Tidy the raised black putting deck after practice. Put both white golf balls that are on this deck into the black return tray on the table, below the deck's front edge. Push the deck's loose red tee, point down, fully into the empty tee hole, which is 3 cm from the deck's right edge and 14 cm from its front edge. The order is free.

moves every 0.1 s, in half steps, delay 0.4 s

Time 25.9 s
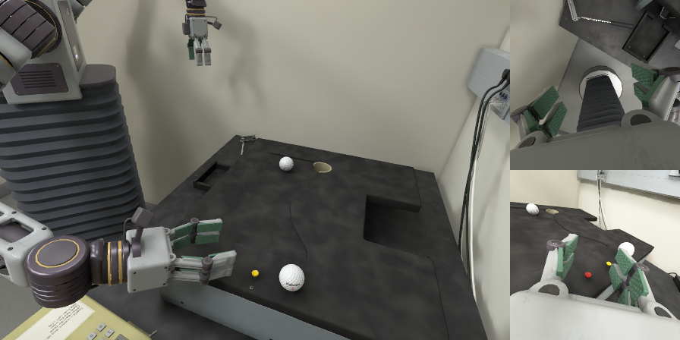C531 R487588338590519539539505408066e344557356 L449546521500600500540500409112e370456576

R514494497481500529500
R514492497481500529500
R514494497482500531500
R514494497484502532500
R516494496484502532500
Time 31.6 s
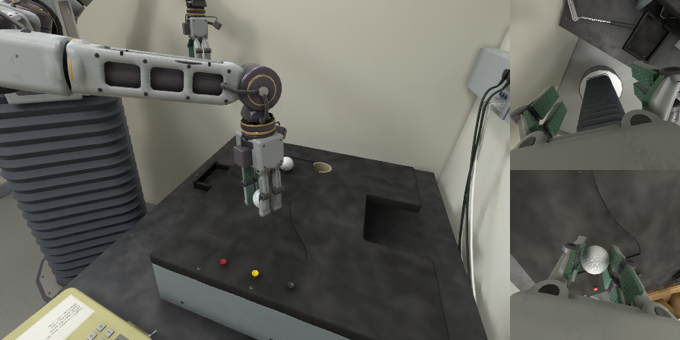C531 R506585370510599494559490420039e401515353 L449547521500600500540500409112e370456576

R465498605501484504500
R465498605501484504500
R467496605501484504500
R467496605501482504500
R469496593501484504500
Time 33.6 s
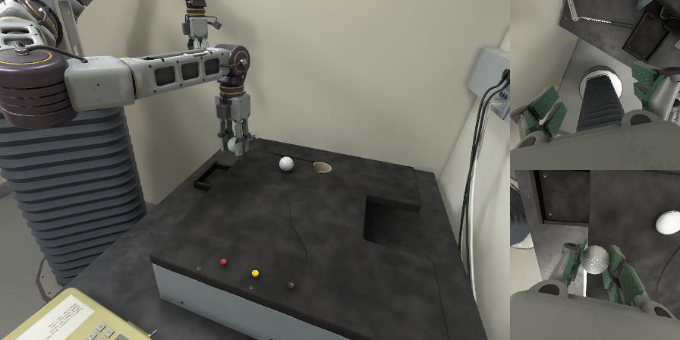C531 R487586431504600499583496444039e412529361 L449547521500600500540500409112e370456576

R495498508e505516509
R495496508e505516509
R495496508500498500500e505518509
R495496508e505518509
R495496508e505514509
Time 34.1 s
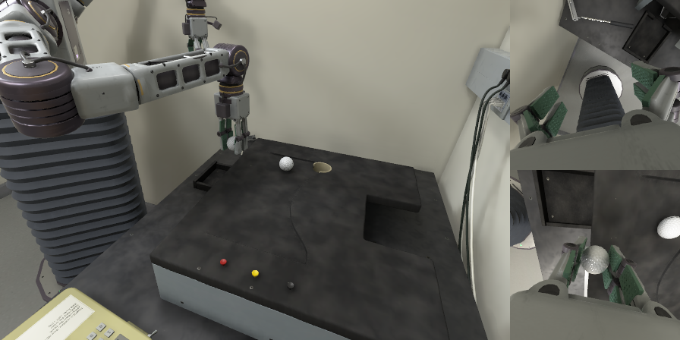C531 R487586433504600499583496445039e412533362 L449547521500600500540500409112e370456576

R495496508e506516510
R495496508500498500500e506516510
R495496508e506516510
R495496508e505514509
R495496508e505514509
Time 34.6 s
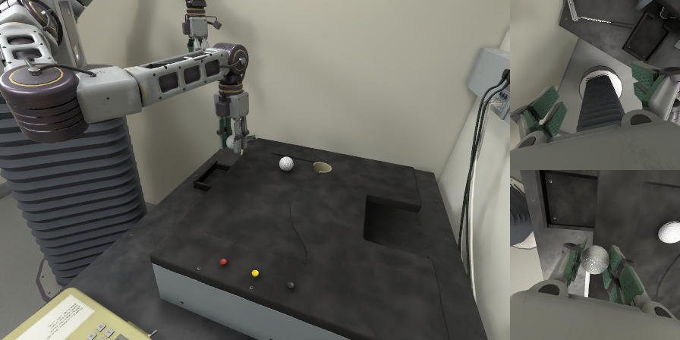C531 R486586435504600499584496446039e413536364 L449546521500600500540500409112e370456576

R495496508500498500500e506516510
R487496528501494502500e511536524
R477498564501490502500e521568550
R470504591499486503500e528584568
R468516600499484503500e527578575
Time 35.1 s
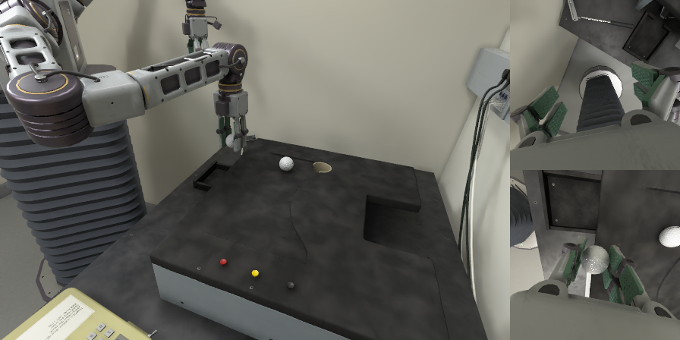C531 R485586437504600499584496447039e413539365 L449547521500600500540500409112e370456576

R468534596501486502500e520564569
R471554582501488502500
R477574562501490502500
R483588541502492499500
R490596523e482540520
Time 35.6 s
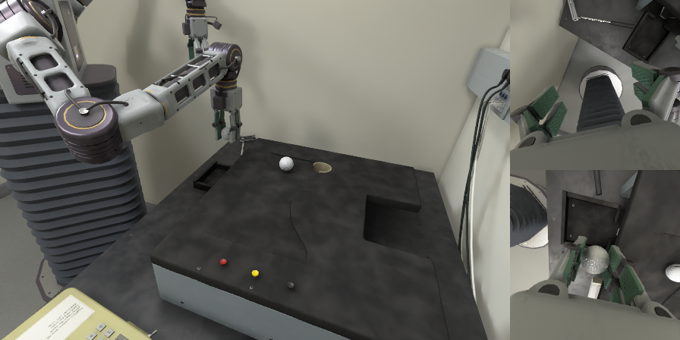C531 R479589457501600500590499457039e418555378 L449546521500600500540500409112e370456576

R493592509
R494584502
R497570499
R497560499
R497548499
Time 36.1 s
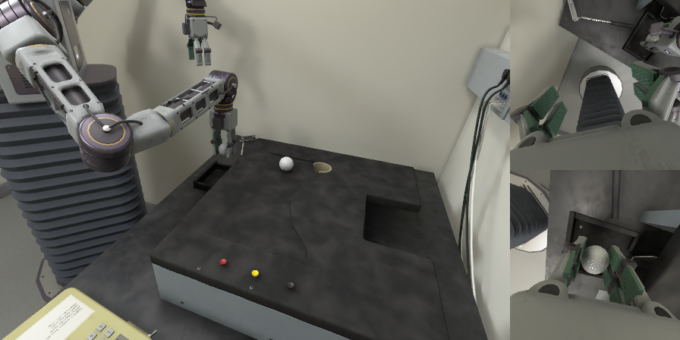C531 R475612471500600500593500463039e417567388 L449547521500600500540500409112e370456576

R497534499
R499522498
R497512499
R496504501
hold
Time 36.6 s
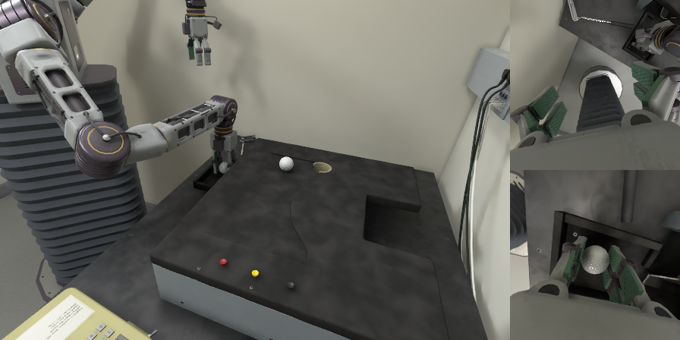C531 R475630471500600500593500463039e413572390 L449546521500600500540500409112e370456576

hold
R498498501500498500527
hold
hold
hold
hold
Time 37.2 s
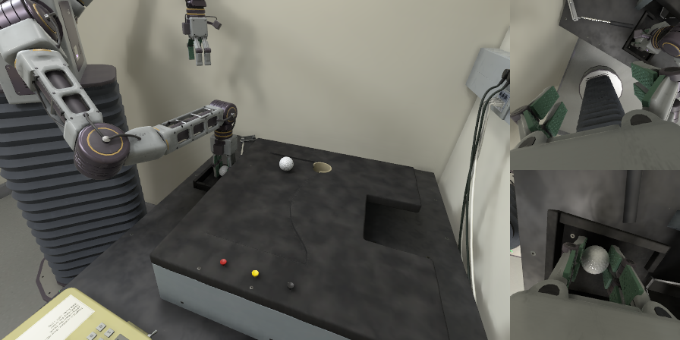C531 R475633470501600500593499463039e413573390 L449546521500600500540500409112e370456576

R496486501
R498470501
R498446501
R498424501e518480497
R500406500e523476498
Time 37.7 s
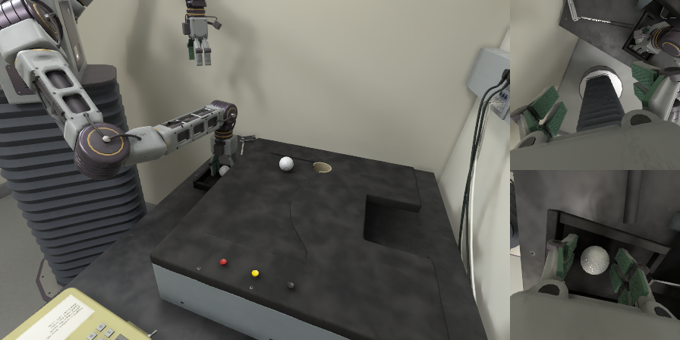C531 R475633471501600500593499464066e413573390 L449547521500600500540500409112e370456576

R501394502e525478503
R500390500e526478507
R503388497e528476511
R520394486e530472510
R539406472e531470508
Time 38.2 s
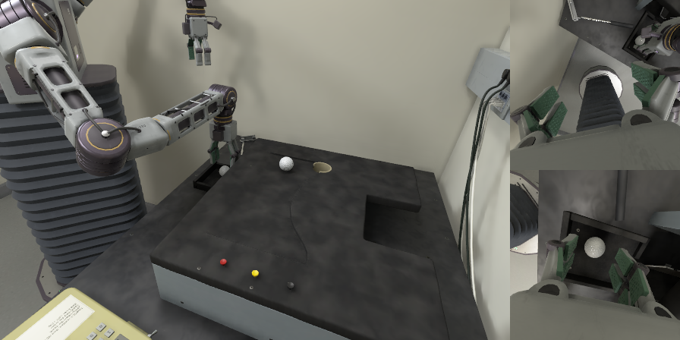C531 R475617470501600500593499464066e415569388 L449546521500600500540500409112e370456576

R558432456499502503500e527470503
R572460442
R582482434500500500500
R584496434
R584500434
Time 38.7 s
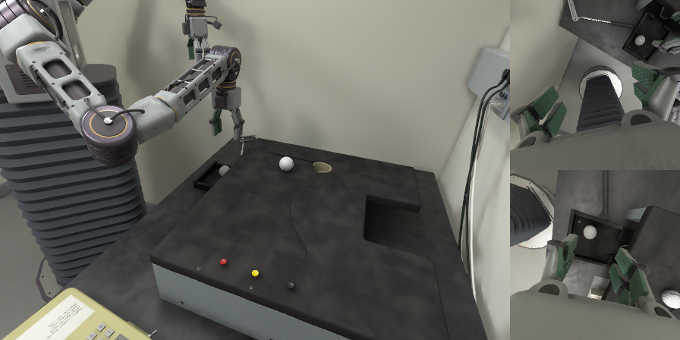C531 R480589467501600500593499464066e422561389 L449547521500600500540500409112e370456576

R582502434
R580502435
R577502438
R565500447
R553500458
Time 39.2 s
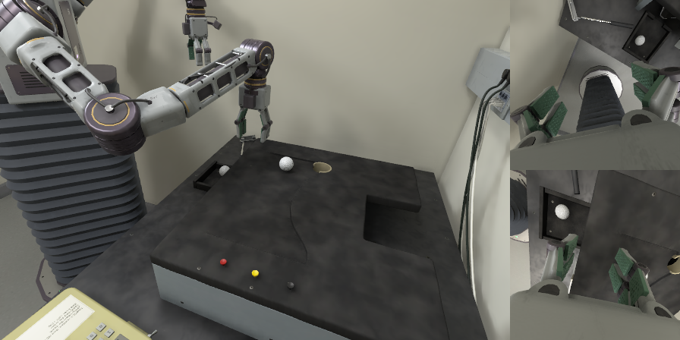C531 R503585449499600501593501464066e427555388 L449546521500600500540500409112e370456576

R538498471
R521498481
R508498493
hold
R498496501
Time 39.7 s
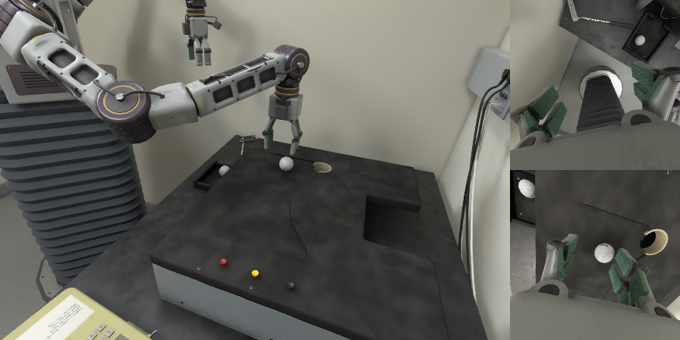C531 R523586434499600501593501464066e432550393 L449547521500600500540500409112e370456576

hold
hold
R496504501
R496514500e501500504
R496530500e501502504
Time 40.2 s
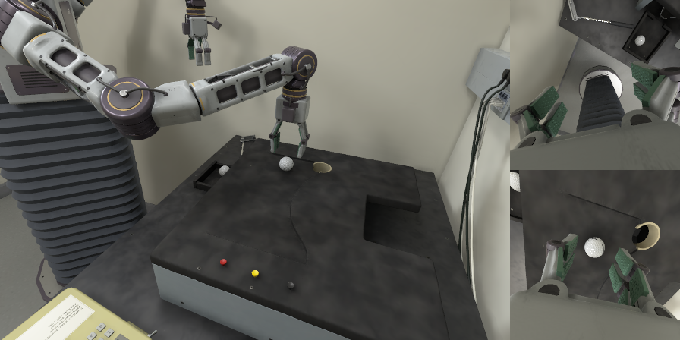C531 R526586431500600500593500464066e433549394 L449546521500600500540500409112e370456576

R495542498
R495544498
R496538500500502500500
R496526501
R496514501
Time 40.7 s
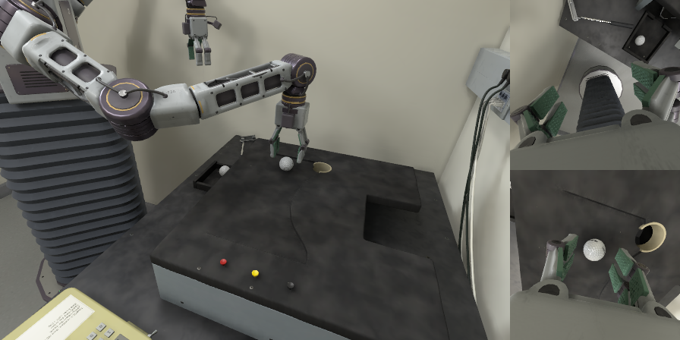C531 R526591431500600500593500464066e433549394 L449546521500600500540500409112e370456576

R496504501
hold
hold
R496494500500500500464
hold
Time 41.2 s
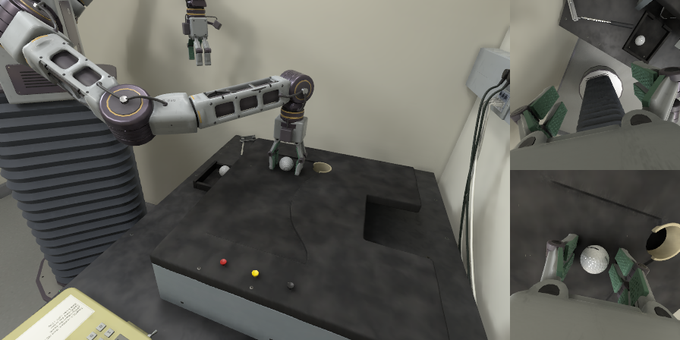C531 R526600430500600500593500463066e431552394 L449547521500600500540500409112e370456576

hold
hold
hold
hold
hold
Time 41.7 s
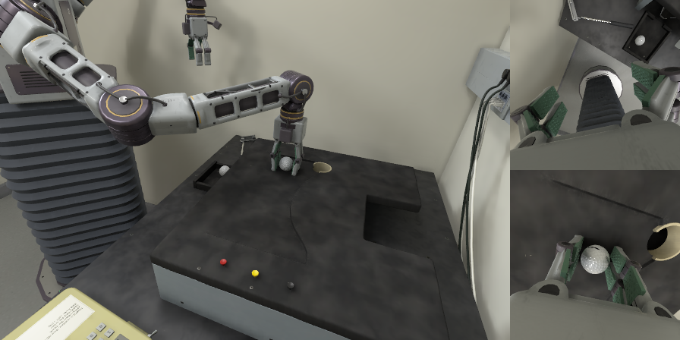C531 R526600430500600500593500463041e431552394 L449546521500600500540500409112e370456576

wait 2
R496486501
R494474502
R484456508
R468444517
R442452527
R415472537
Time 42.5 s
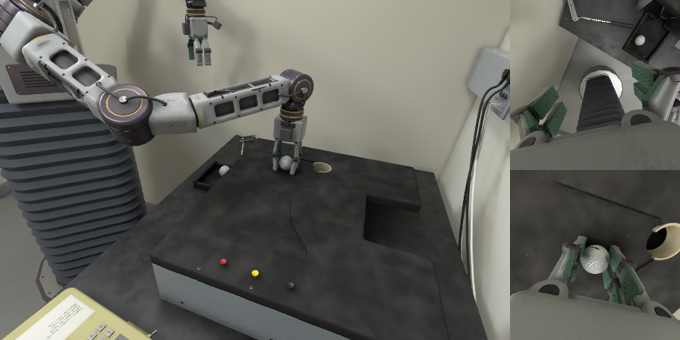C531 R526599430500600500593500463039e431552394 L449547521500600500540500409112e370456576

R404488541
R402496542e470510466
R401498544e473506469
R401500544
R403510543501498502500
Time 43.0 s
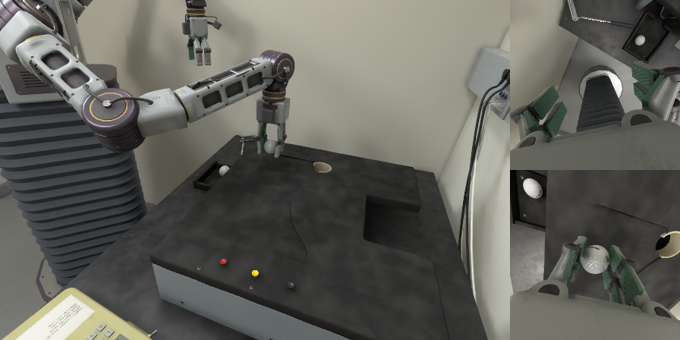C531 R511589437501600500593499463039e427553387 L449546521500600500540500409112e370456576

R407524542
R416544538
R427562532
R445580523
R463590514
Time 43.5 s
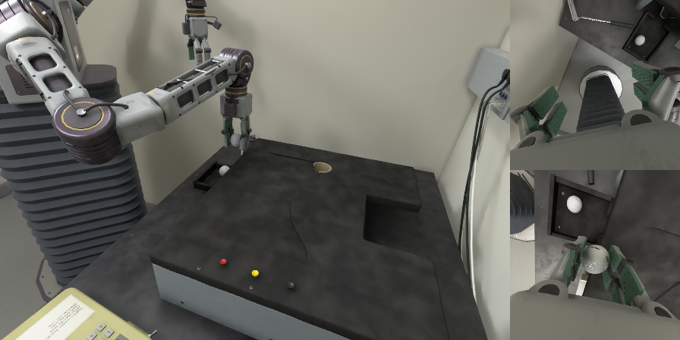C531 R485591449501600500593499464039e418555377 L449546521500600500540500409112e370456576

R479586508
R491580504500500500500
R496570500
R496560500e495514508
R496546500e497510508
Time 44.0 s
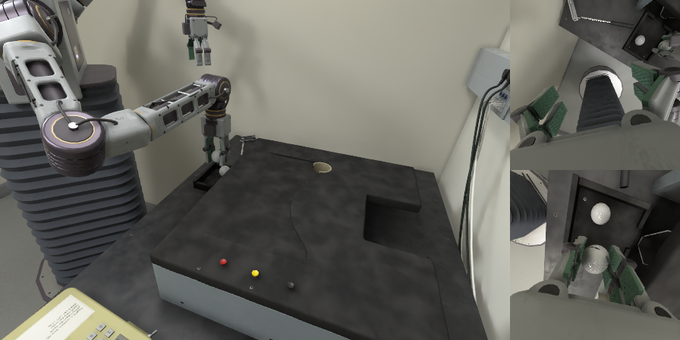C531 R470612456500600500593500464039e410561375 L449546521500600500540500409112e370456576

R498534501e497510508
R498524501
R498516501
R496506501
hold
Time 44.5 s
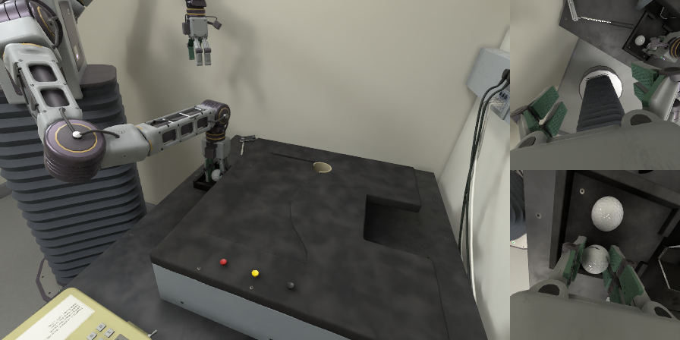C531 R470630456500600500593500463039e407566377 L449546521500600500540500409112e370456576

hold
R498496501500500500527
hold
hold
hold
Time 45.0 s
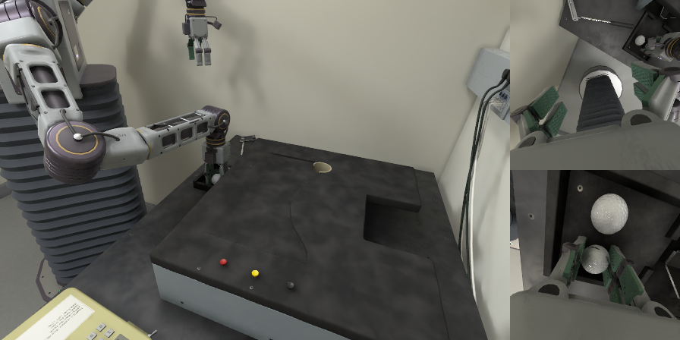C531 R470633456500600500593500463039e406567377 L449547521500600500540500409112e370456576

hold
R498486501
R498474501
R498450501
R498428501
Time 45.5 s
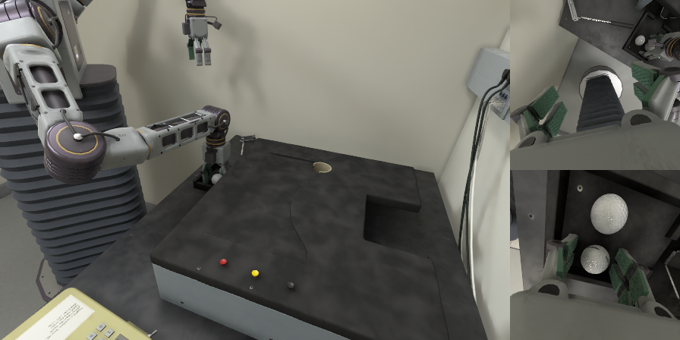C531 R470633456500600500593500463066e406567377 L449546521500600500540500409112e370456576

R498408501
R498398501
R498392501e523474500
R498392501e527474503
R499400503
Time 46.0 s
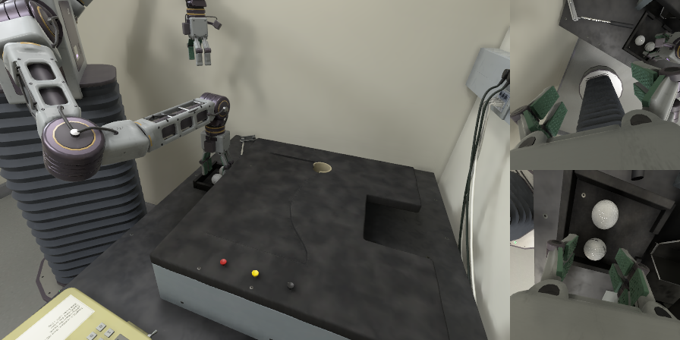C531 R470621456500600500593500463066e408564376 L449547521500600500540500409112e370456576

R499412503
R498436501
R498458501
R498478501
hold
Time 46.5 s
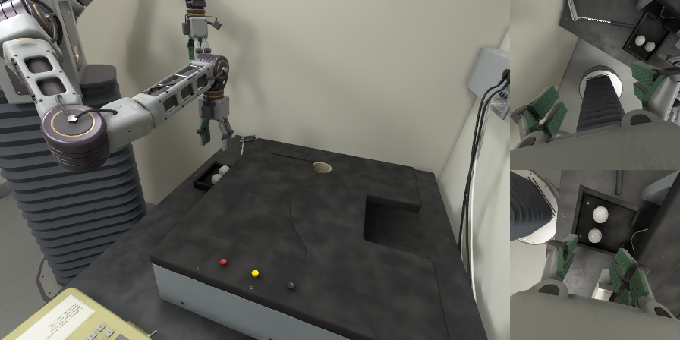C531 R470593456500600500593500463066e413557375 L449547521500600500540500409112e370456576

hold
hold
hold
hold
hold
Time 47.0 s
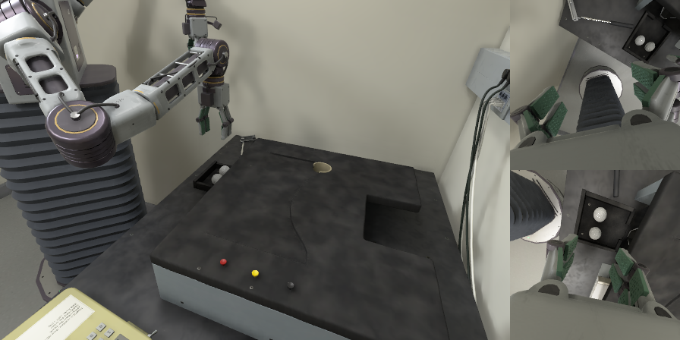C531 R470586456500600500593500464066e415556376 L449546521500600500540500409112e370456576

hold
hold
hold
hold
hold
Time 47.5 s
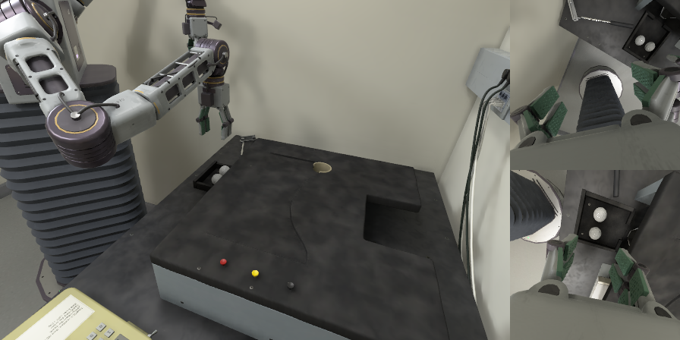C531 R470586456500600500593500464066e415556376 L449546521500600500540500409112e370456576

done
